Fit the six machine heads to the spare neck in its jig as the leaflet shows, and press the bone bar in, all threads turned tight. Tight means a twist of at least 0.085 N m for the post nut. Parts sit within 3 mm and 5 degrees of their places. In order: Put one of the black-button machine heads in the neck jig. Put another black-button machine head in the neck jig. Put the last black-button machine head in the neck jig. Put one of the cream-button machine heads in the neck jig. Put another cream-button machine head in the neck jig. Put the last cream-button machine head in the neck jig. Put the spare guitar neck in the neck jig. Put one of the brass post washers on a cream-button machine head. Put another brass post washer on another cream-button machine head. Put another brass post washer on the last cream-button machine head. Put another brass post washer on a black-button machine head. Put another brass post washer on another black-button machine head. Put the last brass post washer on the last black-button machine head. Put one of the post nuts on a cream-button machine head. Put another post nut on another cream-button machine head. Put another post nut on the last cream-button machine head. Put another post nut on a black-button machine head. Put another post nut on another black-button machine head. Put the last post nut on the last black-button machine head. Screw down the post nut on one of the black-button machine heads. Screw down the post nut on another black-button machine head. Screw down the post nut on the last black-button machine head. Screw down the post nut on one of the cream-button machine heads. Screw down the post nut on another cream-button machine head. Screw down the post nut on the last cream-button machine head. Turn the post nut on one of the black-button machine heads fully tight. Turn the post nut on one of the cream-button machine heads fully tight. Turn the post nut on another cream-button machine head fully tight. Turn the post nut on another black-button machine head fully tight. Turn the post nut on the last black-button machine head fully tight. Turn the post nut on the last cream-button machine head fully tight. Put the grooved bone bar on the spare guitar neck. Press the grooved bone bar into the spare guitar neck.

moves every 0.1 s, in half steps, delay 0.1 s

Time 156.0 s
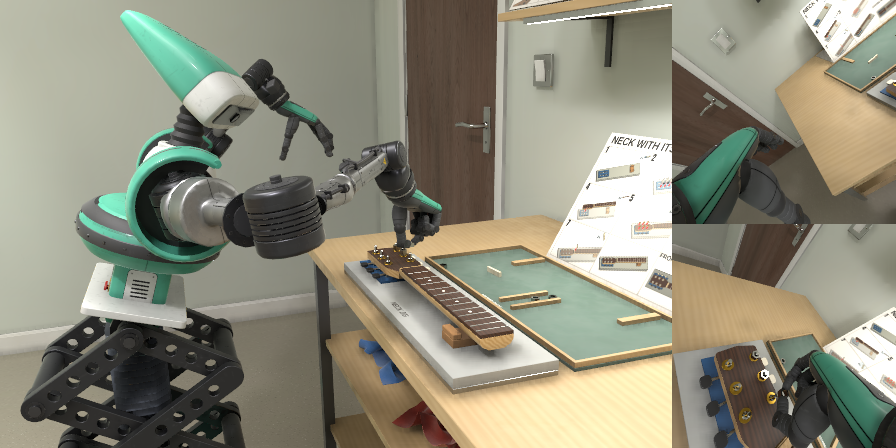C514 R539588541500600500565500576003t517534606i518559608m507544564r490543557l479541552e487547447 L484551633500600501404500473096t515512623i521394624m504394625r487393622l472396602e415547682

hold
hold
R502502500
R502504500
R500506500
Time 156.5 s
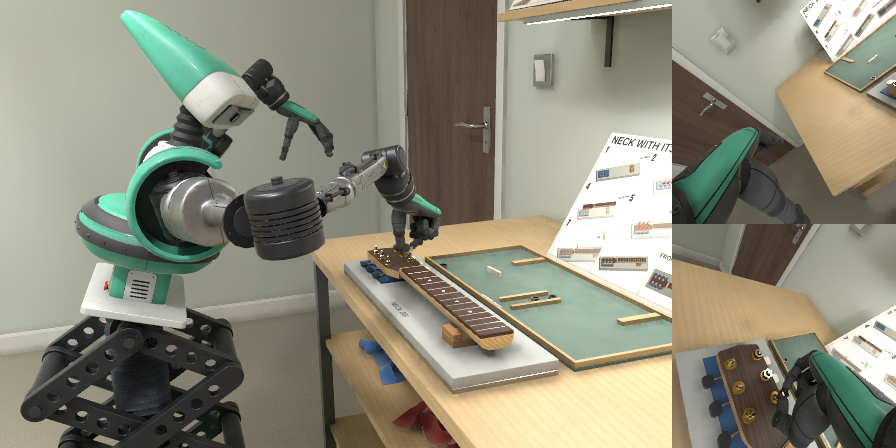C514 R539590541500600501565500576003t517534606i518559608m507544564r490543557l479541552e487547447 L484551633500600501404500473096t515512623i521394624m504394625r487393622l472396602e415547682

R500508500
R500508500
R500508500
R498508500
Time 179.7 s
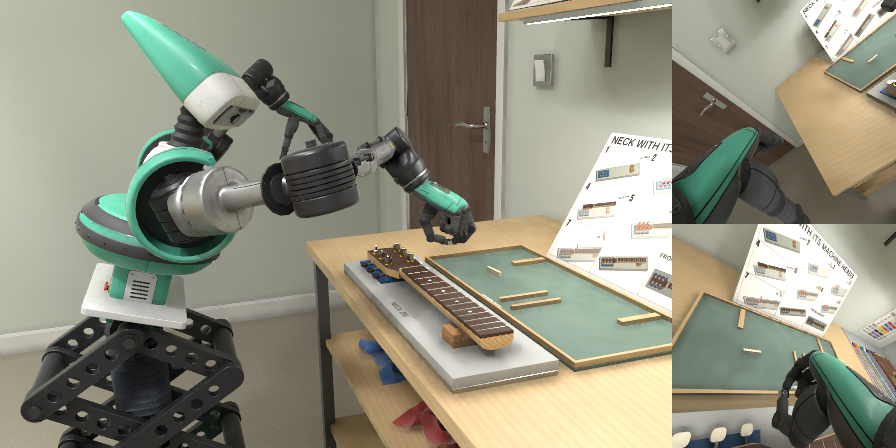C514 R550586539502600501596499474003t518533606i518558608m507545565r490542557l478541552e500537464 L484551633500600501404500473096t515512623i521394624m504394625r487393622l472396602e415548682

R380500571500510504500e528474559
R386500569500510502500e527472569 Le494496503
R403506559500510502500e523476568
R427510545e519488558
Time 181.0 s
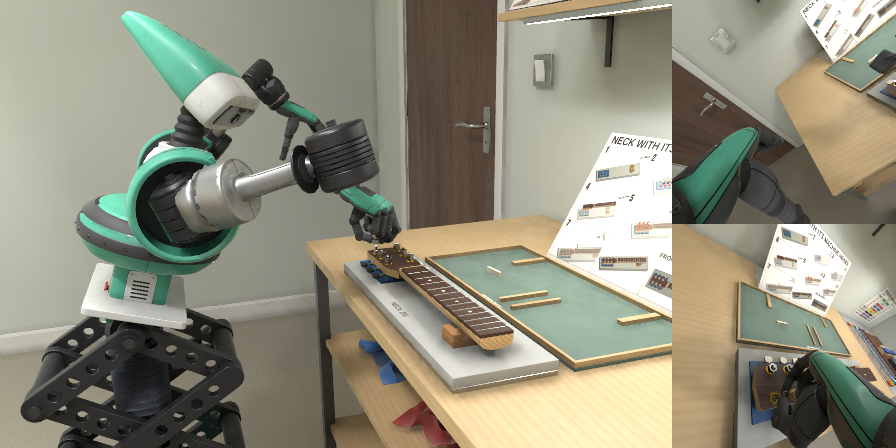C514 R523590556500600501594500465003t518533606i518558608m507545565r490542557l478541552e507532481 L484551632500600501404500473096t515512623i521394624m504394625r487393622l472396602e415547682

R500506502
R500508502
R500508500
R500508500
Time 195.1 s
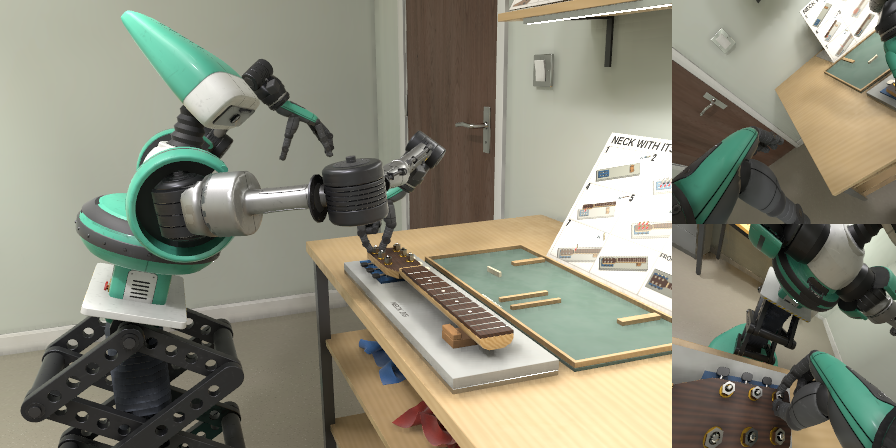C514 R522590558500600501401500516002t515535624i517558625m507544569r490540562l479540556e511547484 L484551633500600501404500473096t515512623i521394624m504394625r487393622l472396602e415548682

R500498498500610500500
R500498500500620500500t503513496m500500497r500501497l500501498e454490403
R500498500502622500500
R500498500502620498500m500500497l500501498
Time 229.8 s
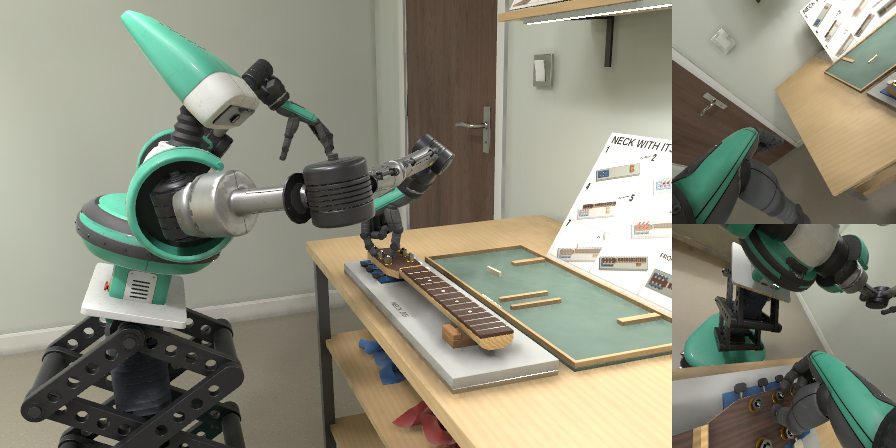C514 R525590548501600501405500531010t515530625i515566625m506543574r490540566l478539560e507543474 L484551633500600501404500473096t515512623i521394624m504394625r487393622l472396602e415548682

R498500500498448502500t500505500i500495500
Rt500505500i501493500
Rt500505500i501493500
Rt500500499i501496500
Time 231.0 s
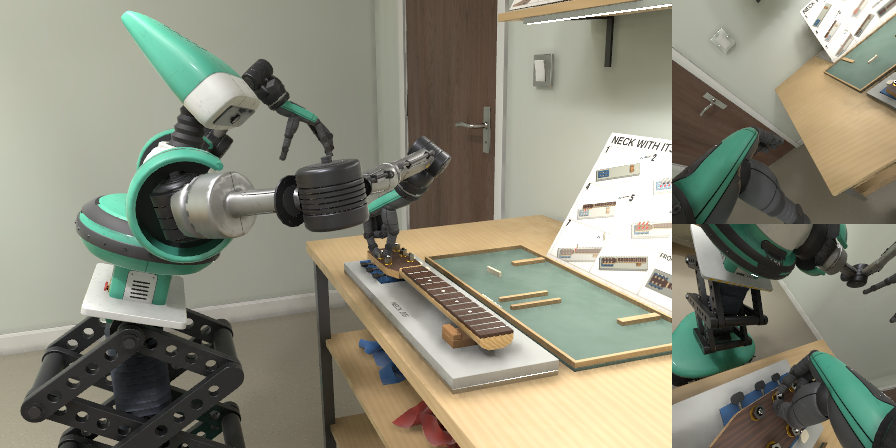C514 R525590548500600500440500580001t514535624i517558626m506544569r490540561l479540555e500544461 L484551632500600501404500473096t515512623i521394624m504394625r487393622l472396602e416548682

R502500500502622498500m500500497r500501497l500500498e436496423
R502500500502618500500
R502500502502612500500t503516495m500500497r500501497l500501498
R500500502502604500500
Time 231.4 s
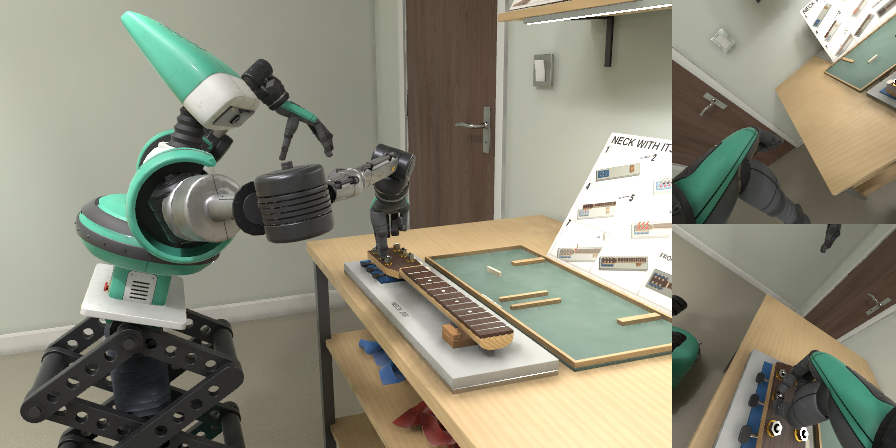C514 R525590548500600500508500600002t515534625i516558625m506544566r490541558l479540553e490543451 L484551633500600501404500473096t515512623i521394624m504394625r487393622l472396602e416548682

R500500500500602500500i502487495m500500497r500501498l500501498
R500500500500602500500e501476506
R502500500500604500500
R502500500500608500500t504517495m500501499r499502499l500501499
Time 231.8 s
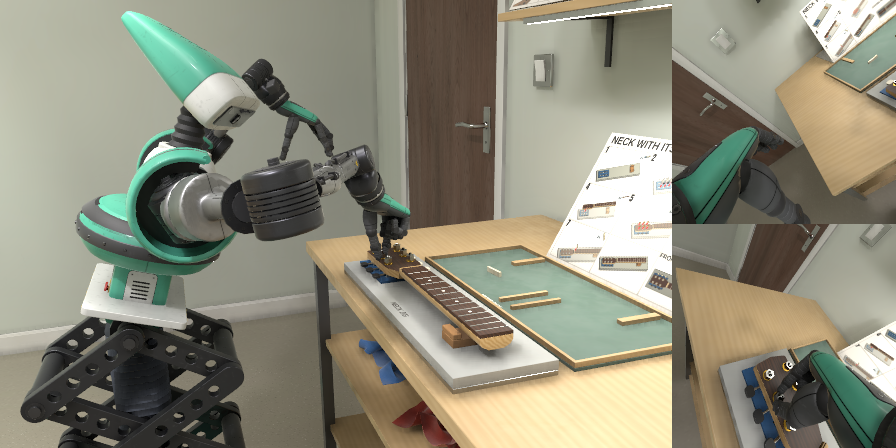C514 R525590548500600501570500571002t514534625i516558625m506544563r490542556l478541551e487541448 L484551632500600501404500473096t515512623i521394624m504394625r487393622l472396602e416548682

R502500500498614500500e554452574
R502500500498618498500
R502500500496622499500e561440613
R502500500498624500500
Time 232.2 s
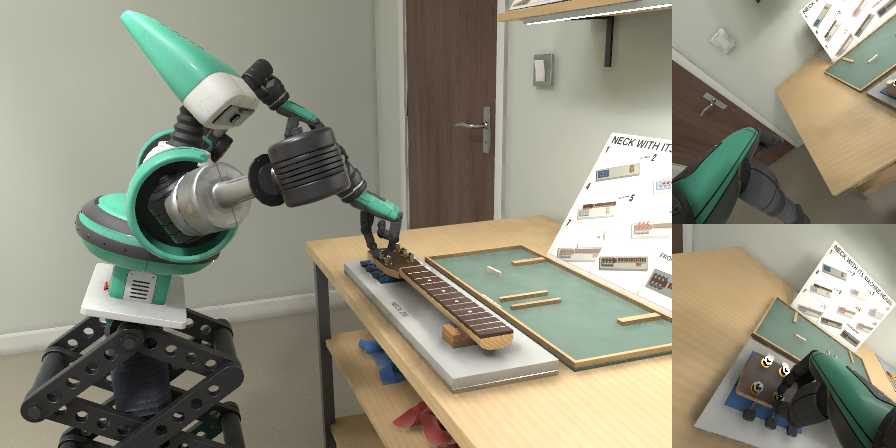C514 R525590548500600502600500502002t515534625i516558625m506545562r490543555l478542550e495533459 L484551632500600501404500473096t515512623i521394624m504394625r487393622l472396602e415548682

R502500500496624500500e544460624
R500500500496622502500e521446620
R500500498496614500500t510518494i501488496e498428611
R500498498496598500500e493448590
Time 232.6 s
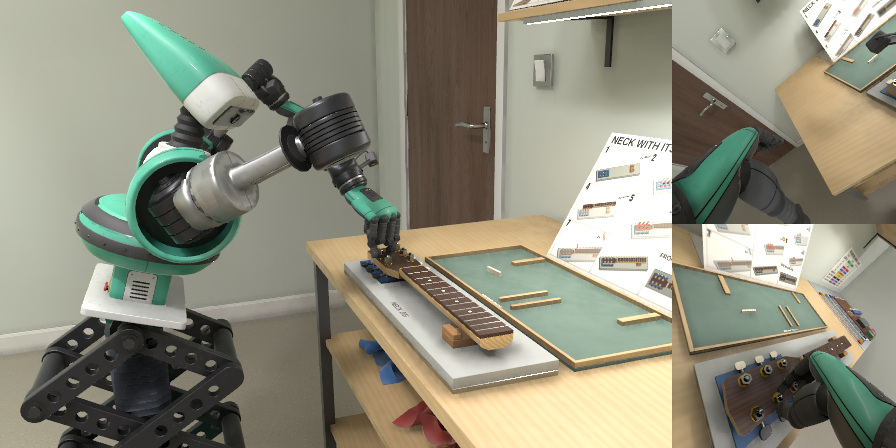C514 R525590548500600502569502427002t507534624i517557625m506545562r490543555l478542550e503523482 L484551632500600501404500473096t515512623i521394624m504394625r487393622l472396602e416548682

R500498500498572500500t510510498i500495498e495472557
R504500501498542502500t503500501i501501500
R506500503500518500500t502497501i501502500
Rt503496501i500503500
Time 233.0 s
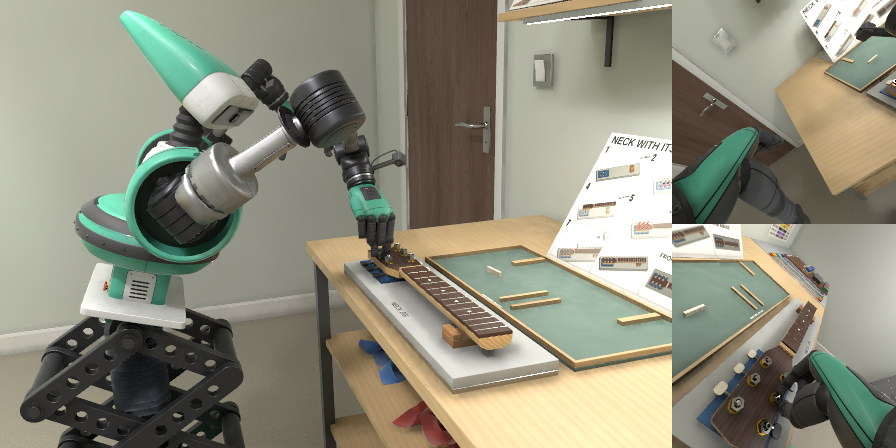C514 R525590548500600501532501405000t503536623i517556624m506545562r490543555l478542550e502516494 L484551632500600501404500473096t515512623i521394624m504394625r487393622l472396602e415548682

R502492504t505495501i500504500
R500480504t505494501i499504500
R500474502498498502500t507490501i499507501m500500502r500499502l500499501
R498476500498492502500t507494500m500499507r500498506l501498505
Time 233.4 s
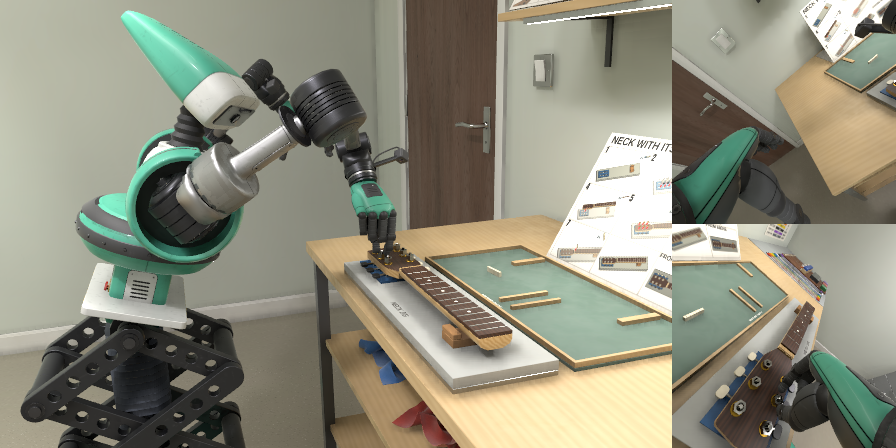C514 R525588548501600501532501405007t507531624i517560624m506545562r490543555l478542550e502515494 L484551633500600501404500473096t515512623i521394624m504394625r487393622l472396602e415548682

R498482498500478502500t506497500i499504501m500499505r500498504l501499504
R498490496500460500500t504501500i499502500m500499507r501497504l501499505e489490475
R499498494500440500500m500500505r501498504l500500503e485490460
R501500494500418500500m500500505l500500503
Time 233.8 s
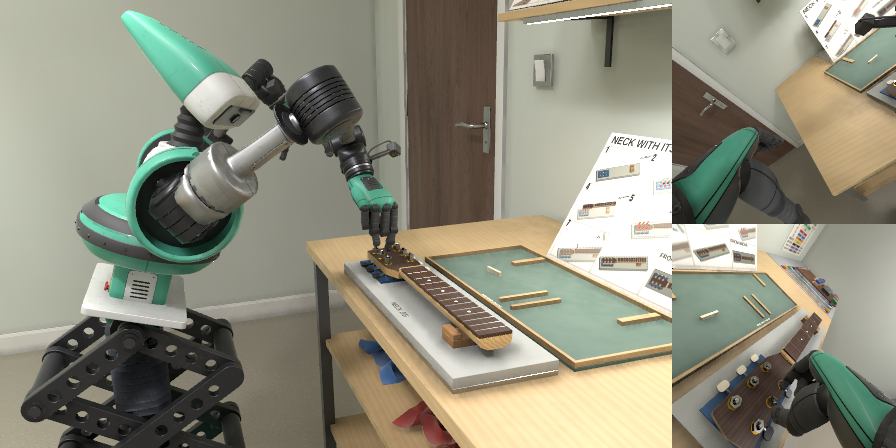C514 R525585548500600501549501413013t514527624i515566625m507543570r490540561l478540556e500514491 L484551633500600501404500473096t515512623i521394624m504394625r487393622l472396602e415548682

R501500492500400500500r500500502l500500502
R501498492500388500500m500500502r499501503l501499502
R501498492500384500500e472560376
R501498492500382500500e462574372
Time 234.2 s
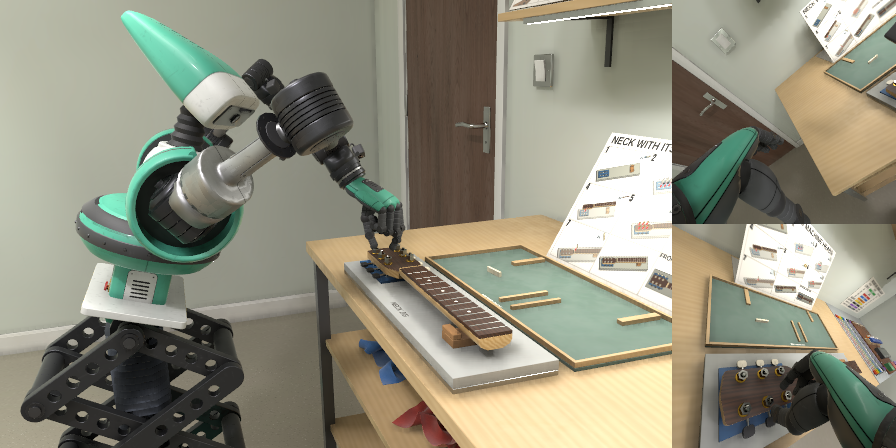C514 R526585546500600501594500465013t514527624i515566625m507544574r490540565l479540559e496516475 L484551633500600501404500473096t515512623i521394624m504394625r487393622l472396602e415548682

R501502490500382500500e451582379
R501500492502384500500e443576396
R501500492502388500500e448572420
R503498492502394500500e459556447
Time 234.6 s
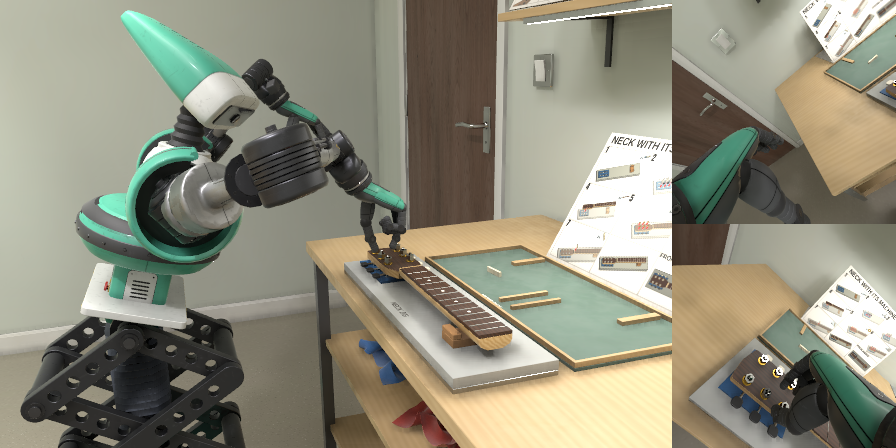C514 R526585545500600500590500544013t514527624i515566625m507544574r490540566l479539559e488531452 L484551632500600501404500473096t515512623i521394624m504394625r487393622l472396602e415548682

R503500492502398502500
R503500492502402502500t501500500
R503500494502402502500
R503500494502398502500
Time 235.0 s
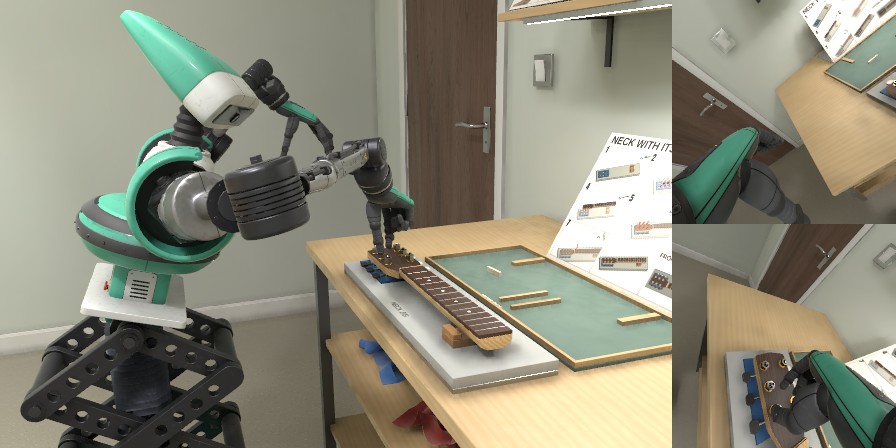C514 R526585543501600500541500591013t515527624i515566625m507544574r490540566l479539559e482539444 L484551632500600501404500473096t515512623i521394624m504394625r487393622l472396602e415548682

R501500494500392502500
R501500494500388502500
R501498494500384502500
R501498494500380504500
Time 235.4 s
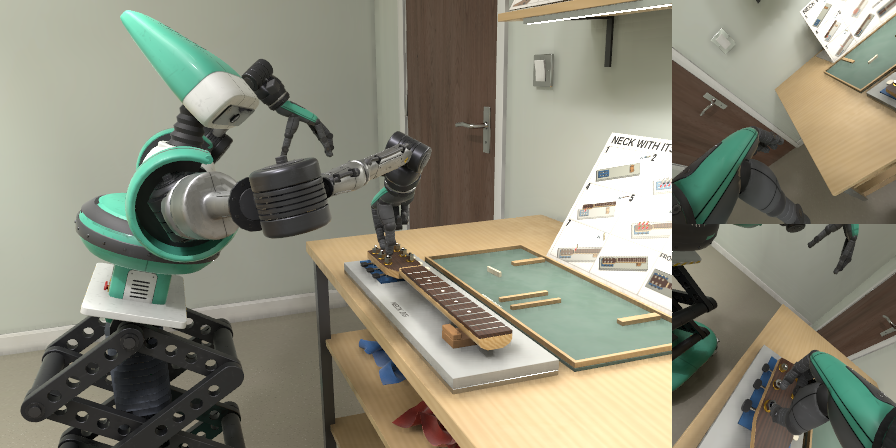C514 R527585541502600500468500595013t515527624i515566625m507544574r490540566l479539559e489541450 L484551632500600501404500473096t515512623i521394624m504394625r487393622l472396602e415548682

R501500494499380504500e565492585
R501500494498386502500
R501498494498396502500e546488581
R501498494498410502500e533484568
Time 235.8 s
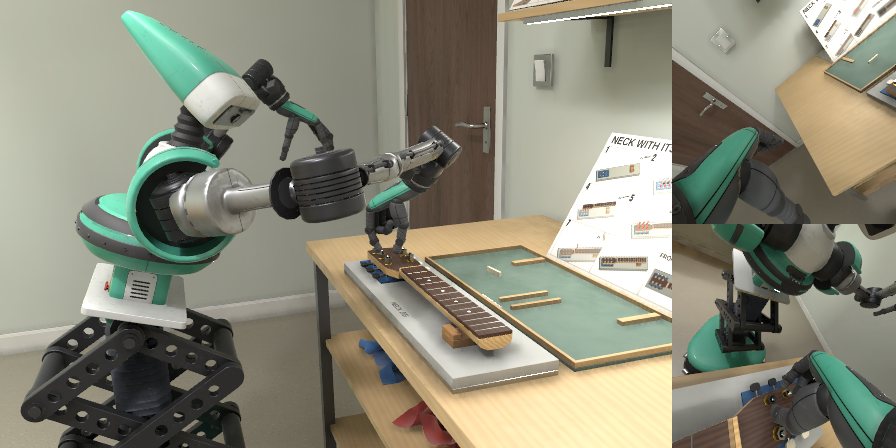C514 R527585540501600502410500543013t515527624i515566625m507544574r490540566l479539559e501540465 L484551633500600501404500473096t515512623i521394624m504394625r487393622l472396602e415548682

R499500494496430500500
R500498496498452500500
R498502498498474500500
hold
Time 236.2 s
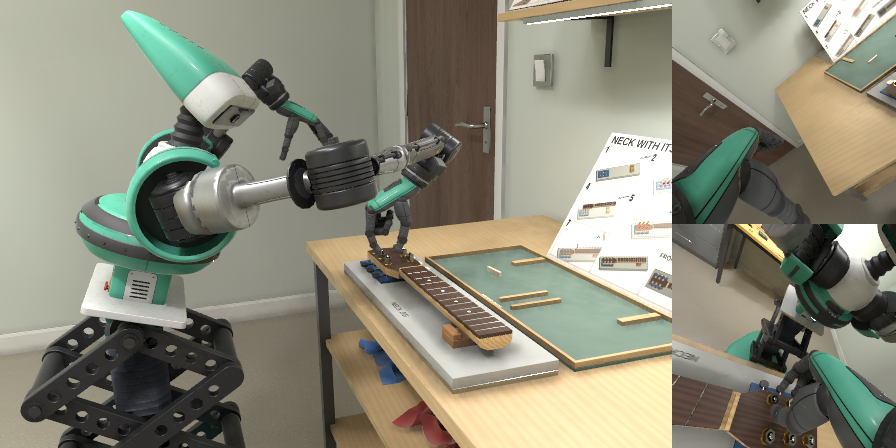C514 R527585539500600501400500501013t515527624i515566625m507544574r490540566l479539559e506538475 L484551633500600501404500473096t515512623i521394624m504394625r487393622l472396602e415548682

R500500500498496500500
hold
R500500500500500500500
hold
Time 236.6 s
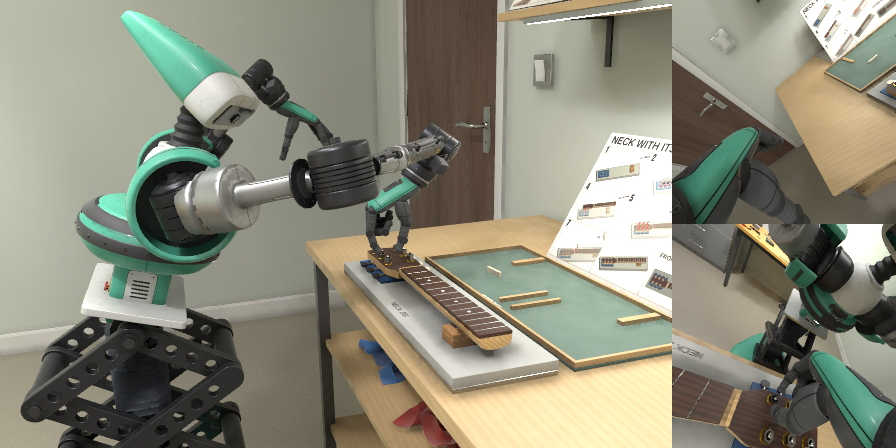C514 R527586539500600501400500498013t515527624i515566625m507544574r490540566l479539559e507538476 L484551633500600501404500473096t515512623i521394624m504394625r487393622l472396602e415548682

hold
R498502500
R498506500
R500514500
R500520498t500502500i500499500
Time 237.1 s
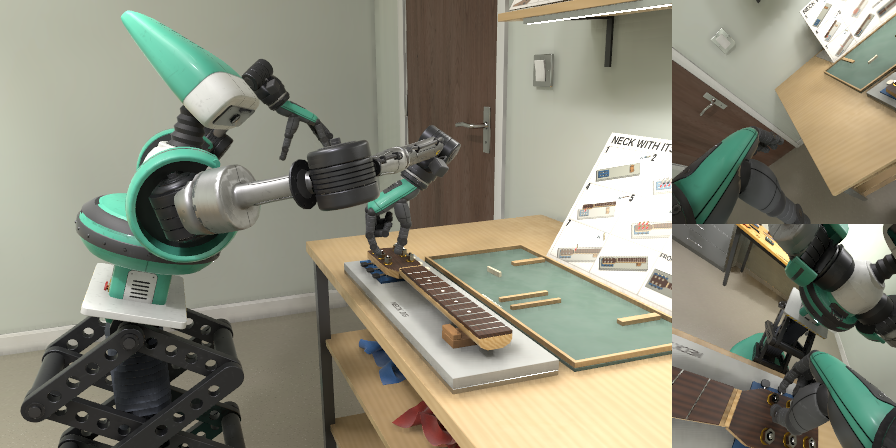C514 R527587539500600501400500498013t515527624i515566625m507544574r490540566l479539559e507539476 L484551633500600501404500473096t515512623i521394624m504394625r487393622l472396602e415548682

R500520500t500505500i500496500
R500514500500498500500t500505500
Rt500505500i500496500
Rt500504500i501496500
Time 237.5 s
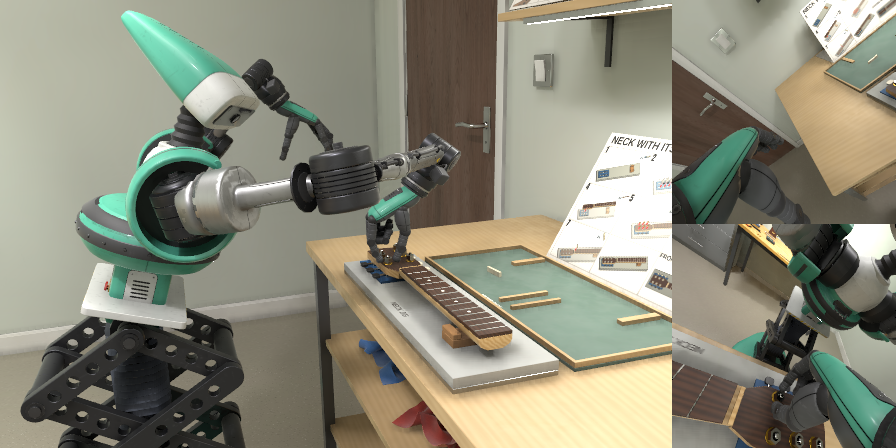C514 R527590539500600501400500497007t515532624i515563625m507544574r490540566l479539559e507540476 L484551632500600501404500473096t515512623i521394624m504394625r487393622l472396602e415548682

Rt500504500i501496500
Rt500499500i501496500
Rt500502499i500499499
Rt500508498i500494498m500500499r500500499l500500499
Rt501514496i501489496m500500497r500500497l500500497
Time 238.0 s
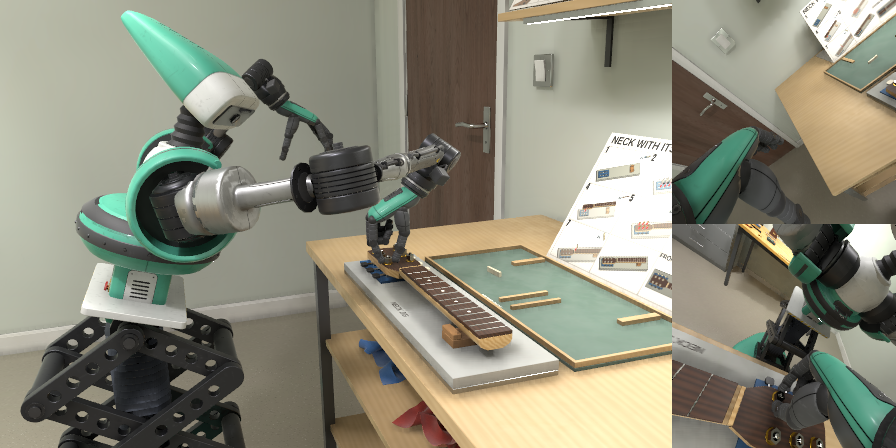C514 R527590539500600501400500497004t515533625i516560626m507544574r490540566l479539559e507540476 L484551633500600501404500473096t515512623i521394624m504394625r487393622l472396602e415548682

R500500500500514500500t501515495i502487496l501500497e495494491
R500500500500540500500m500500497r500500497
R500500500500572500500m500500497r500500497l501501498
R498498500500600500500i502487495m500500497l500500498e463506426
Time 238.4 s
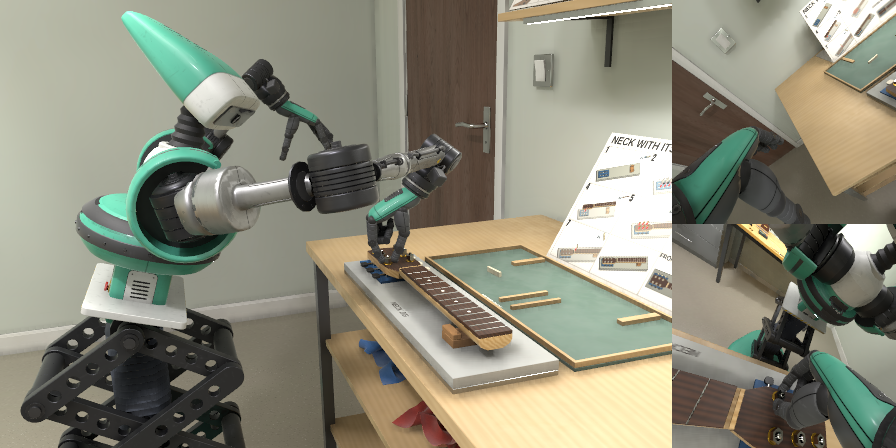C514 R527590539500600500400500509001t515536624i516559625m507544571r490540563l479539556e506540474 L484551633500600501404500473096t515512623i521394624m504394625r487393622l472396602e416548682

R500498500500618500500m500500497r500500497l500500498
R500498500502624500500m500500497r500501497l500500498e436502407
R500500500502624498500
R500500500502624498500t503514496i502488496m500500497r500501497l500501498
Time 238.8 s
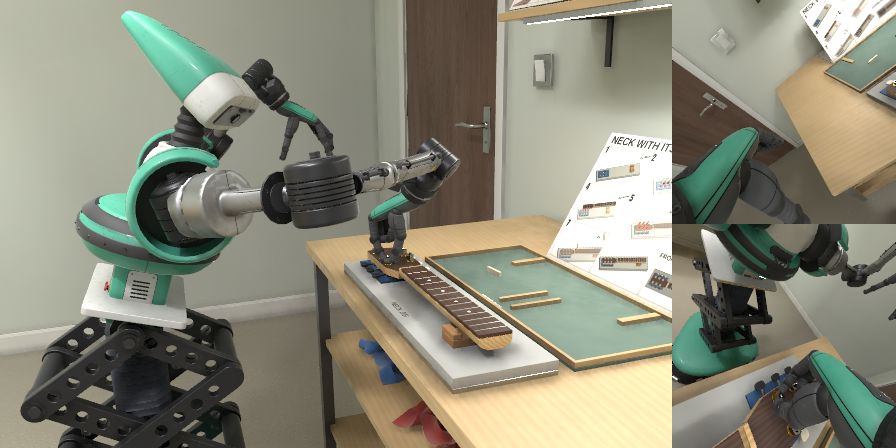C514 R527590539500600500433500574001t514535624i516559625m507544567r490540560l479540554e497541458 L484551632500600501404500473096t515512623i521394624m504394625r487393622l472396602e415548682

R500500500502622500500
R502498500502614500500e437510449
R500498502502606500500t502514495m500501498r500501499l500501499
R500500502500602500500
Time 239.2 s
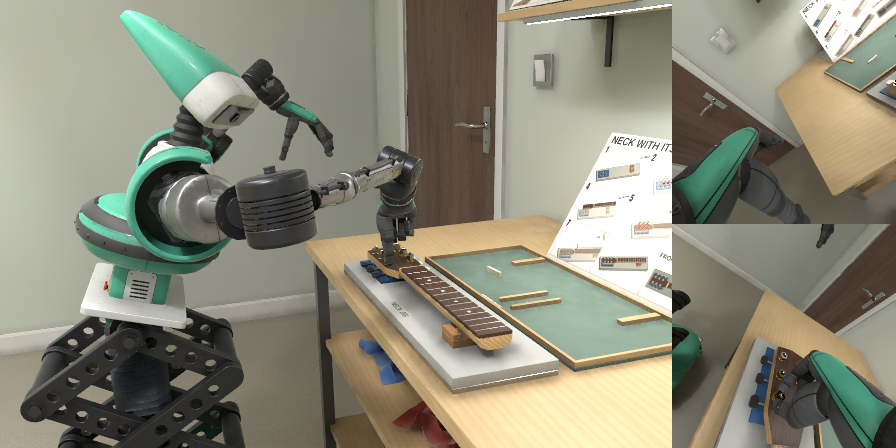C514 R528590539500600500510500600001t515535624i516559625m507544565r490541557l478541552e484543445 L484551632500600501404500473096t515512623i521394624m504394625r487393622l472396602e415547682

R500500500500602500500
R500500500500604500500r500502499e503482506
R502500500500606498500
R502500500498610498500e550466546
